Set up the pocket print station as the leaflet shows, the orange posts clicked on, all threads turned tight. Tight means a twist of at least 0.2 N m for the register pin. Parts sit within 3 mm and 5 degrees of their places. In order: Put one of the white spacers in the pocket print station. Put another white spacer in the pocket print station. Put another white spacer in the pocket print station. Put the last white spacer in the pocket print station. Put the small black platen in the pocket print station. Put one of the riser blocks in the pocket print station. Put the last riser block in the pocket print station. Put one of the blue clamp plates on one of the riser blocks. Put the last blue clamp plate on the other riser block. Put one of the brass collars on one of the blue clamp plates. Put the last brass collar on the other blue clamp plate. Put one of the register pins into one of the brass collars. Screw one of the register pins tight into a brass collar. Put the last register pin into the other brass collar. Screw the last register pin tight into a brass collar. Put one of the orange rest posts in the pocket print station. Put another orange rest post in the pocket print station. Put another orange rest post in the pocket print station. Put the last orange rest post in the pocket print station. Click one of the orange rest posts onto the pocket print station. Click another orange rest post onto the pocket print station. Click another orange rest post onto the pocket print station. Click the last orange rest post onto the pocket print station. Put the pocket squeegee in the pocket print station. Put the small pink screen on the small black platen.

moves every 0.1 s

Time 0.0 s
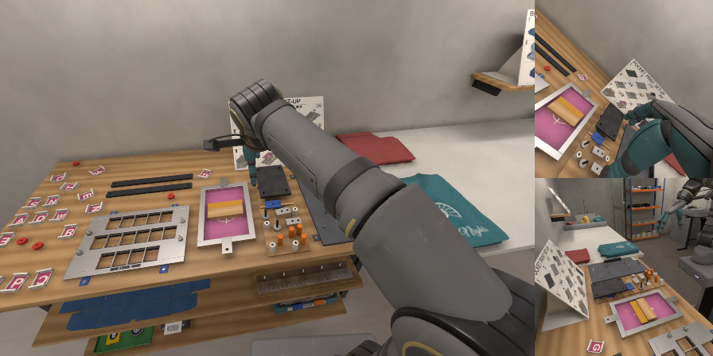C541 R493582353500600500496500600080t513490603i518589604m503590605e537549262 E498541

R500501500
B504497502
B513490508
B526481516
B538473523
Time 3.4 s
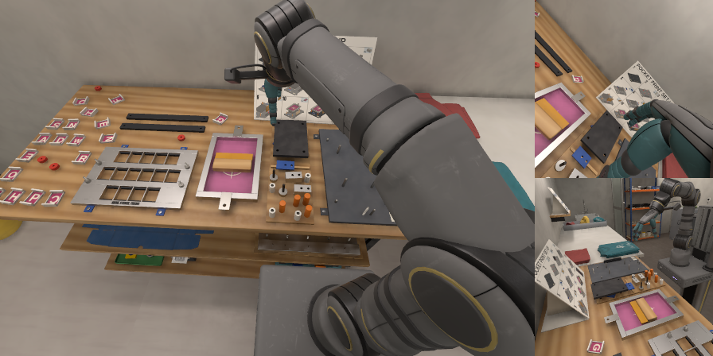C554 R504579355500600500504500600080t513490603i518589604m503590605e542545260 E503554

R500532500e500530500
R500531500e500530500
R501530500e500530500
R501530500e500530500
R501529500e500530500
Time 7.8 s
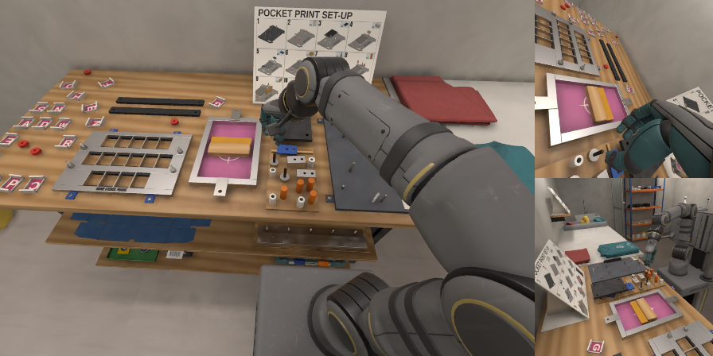C554 R505597349500600500448500585027t512519604i518559605m503560605e548546255 E503554

R501560499
R501550499
R500534500
hold
hold
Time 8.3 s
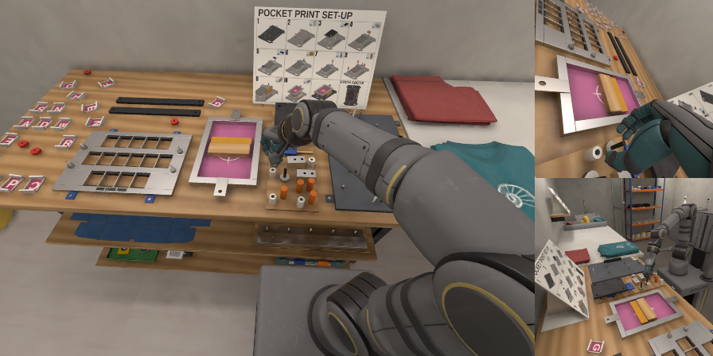C554 R505612349500600500447500585027t512519604i518559605m503560605e547546257 E503554

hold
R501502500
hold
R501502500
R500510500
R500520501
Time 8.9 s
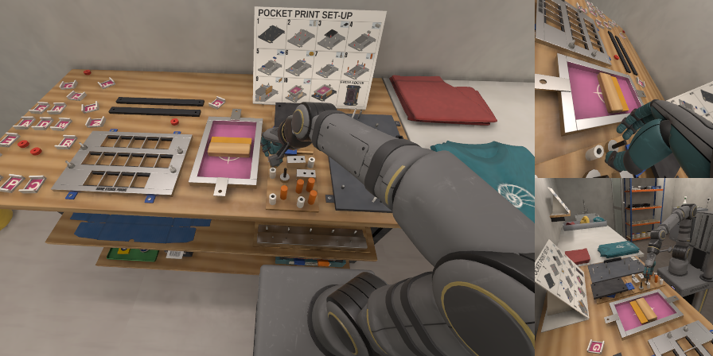C554 R505614349500600500447500585027t512519604i518559605m503560605e547546257 E503554

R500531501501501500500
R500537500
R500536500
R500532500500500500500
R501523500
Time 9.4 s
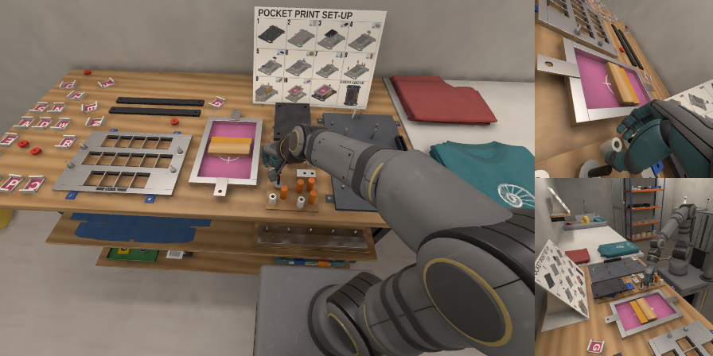C554 R505626349500600501447499585027t512519604i518559605m503560605e545546261 E503554

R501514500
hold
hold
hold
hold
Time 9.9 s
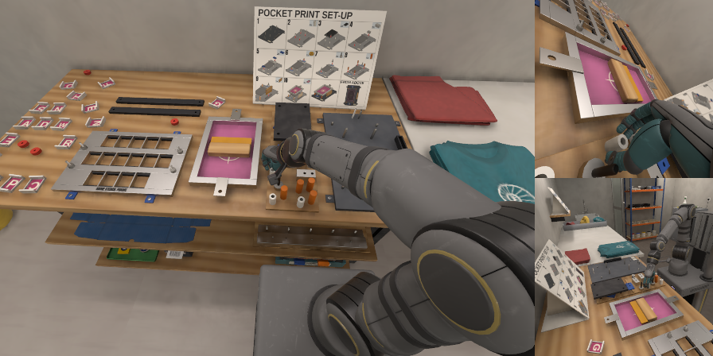C554 R505628349500600500447500585027t512519604i518559605m503560605e545546262 E503554

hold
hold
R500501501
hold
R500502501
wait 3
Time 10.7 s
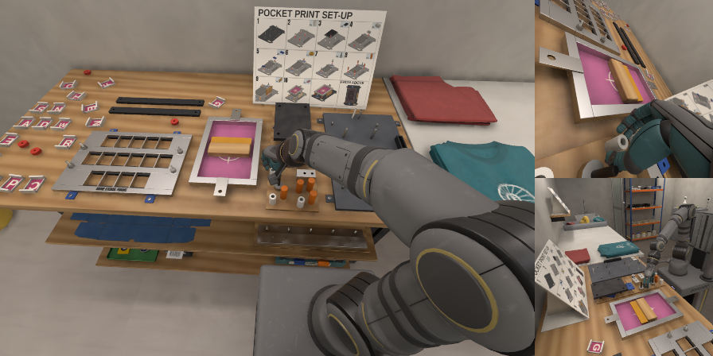C554 R505629349500600500447500585027t512519604i518559605m503560605e544546263 E503554

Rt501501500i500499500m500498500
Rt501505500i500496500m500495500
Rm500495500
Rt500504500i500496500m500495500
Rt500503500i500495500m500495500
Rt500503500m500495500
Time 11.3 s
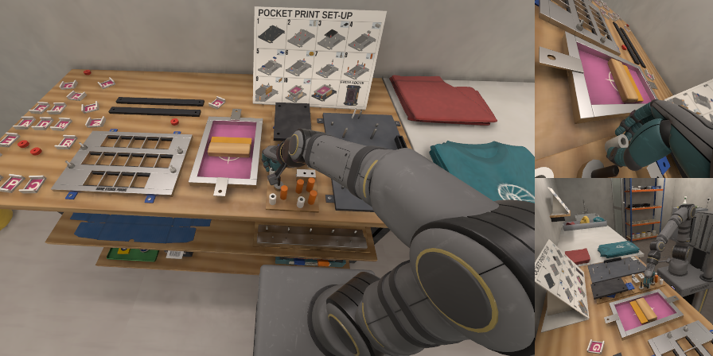C554 R505629349500600500447500585016t513525604i518553605m504552605e544546263 E503554

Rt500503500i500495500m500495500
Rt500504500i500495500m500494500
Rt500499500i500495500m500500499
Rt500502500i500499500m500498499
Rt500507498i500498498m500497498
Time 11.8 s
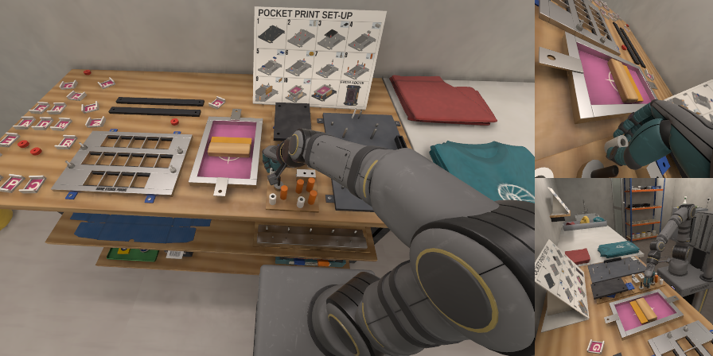C554 R505628349500600500447500585012t513525605i518549606m503550605e544546263 E503554

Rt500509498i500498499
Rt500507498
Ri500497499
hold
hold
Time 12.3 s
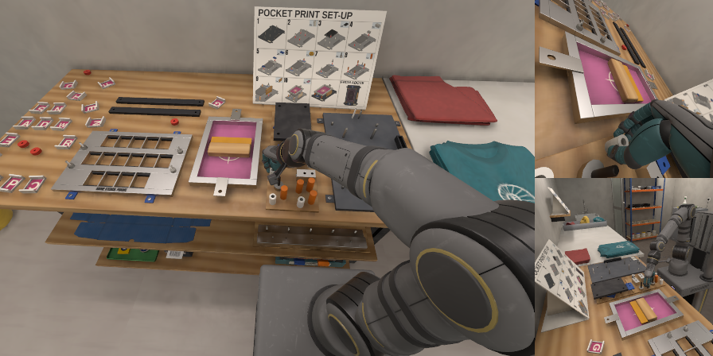C554 R505629349500600500447500585011t513526604i518549605m503550605e544546263 E503554

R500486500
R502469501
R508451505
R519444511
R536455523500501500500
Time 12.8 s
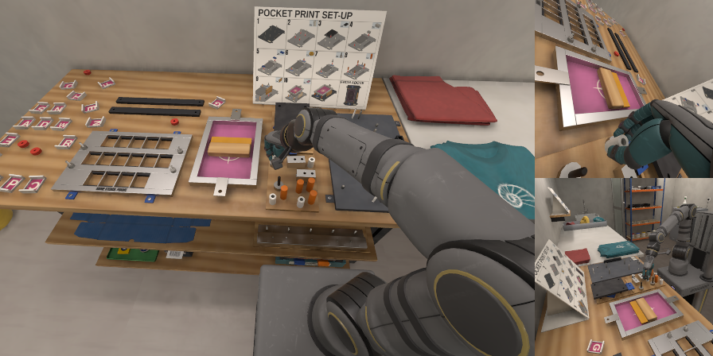C554 R508615351500600500447499585011t513526604i518549605m503550605e546546259 E503554

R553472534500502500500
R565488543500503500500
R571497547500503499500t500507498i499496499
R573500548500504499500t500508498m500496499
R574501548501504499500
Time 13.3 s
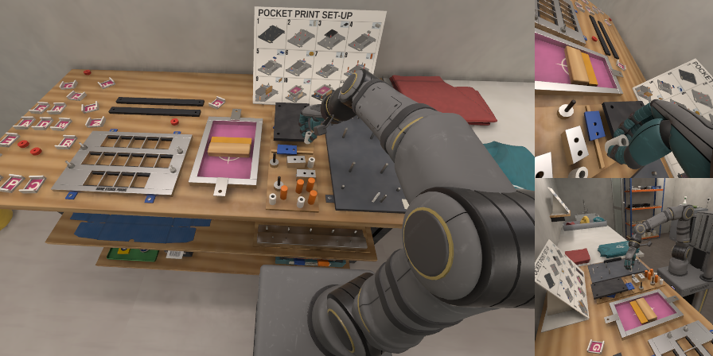C554 R532610367500600500450500587011t513526604i517550605m503550606e544546267 E503554

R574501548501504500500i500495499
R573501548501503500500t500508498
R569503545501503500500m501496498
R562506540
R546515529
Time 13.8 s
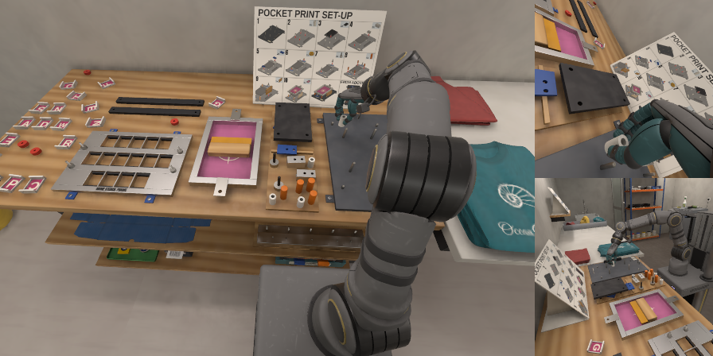C554 R558610384500600500454500589010t513526604i518549605m504549606e542552289 E503554

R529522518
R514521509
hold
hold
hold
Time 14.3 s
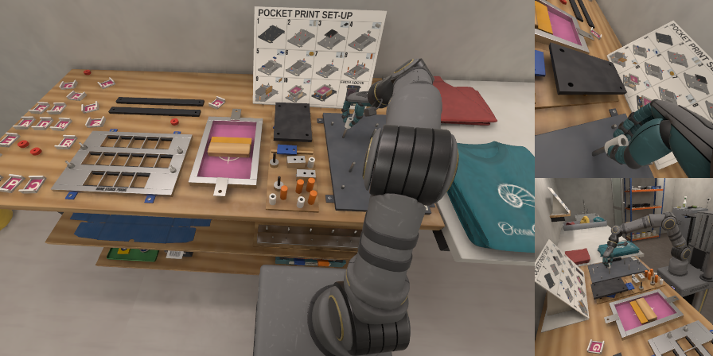C554 R563616387500600501454499589010t513526604i518549605m504549606e544556296 E503554

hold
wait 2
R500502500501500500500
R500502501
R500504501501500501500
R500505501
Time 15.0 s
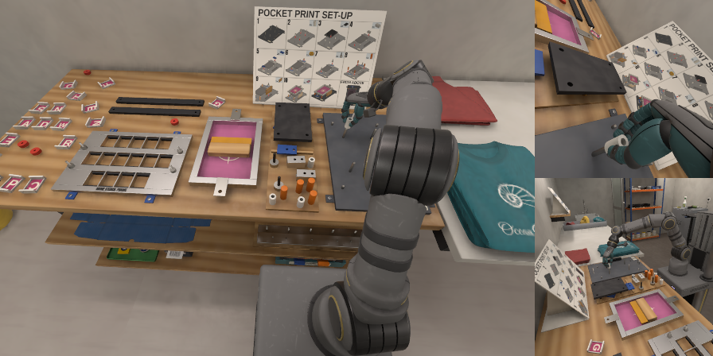C554 R563616388500600502454498589010t513526604i518549605m504549606e544556296 E503554

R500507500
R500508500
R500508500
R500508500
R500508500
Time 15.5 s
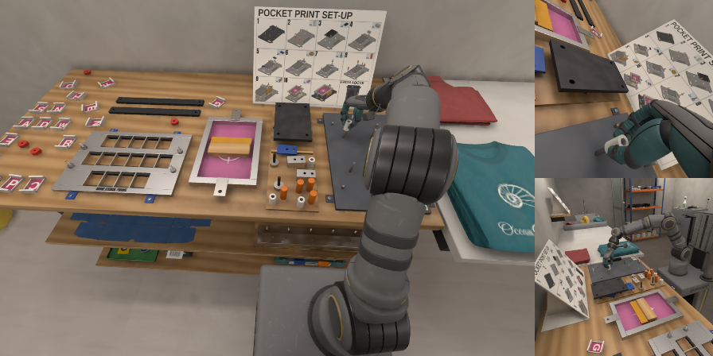C554 R563618388499600502454498589010t513526604i518549605m504549606e544556296 E503554

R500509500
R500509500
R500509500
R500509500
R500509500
